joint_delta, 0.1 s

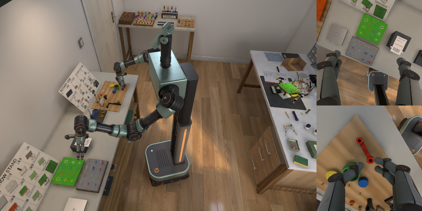R joints -12 55 82 58 -74 -128, 347 -556 58, -2 3 -100, -51 86 4, 24, tips 0 -21 146, 12 20 146, -12 20 147. L joints 44 0 84 0 -110 90, 655 237 324, 29 0 -96, 0 -100 0, 126, tips 0 75 145, 12 -74 147, -12 -74 147. Torso joints 891. Base. Camera 324 923 1384, -16 -64 -75, -97 24 0

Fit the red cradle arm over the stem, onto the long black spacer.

R502493497493503498499t500500500i500500500m500500500 L500500501500500500500 B500500500
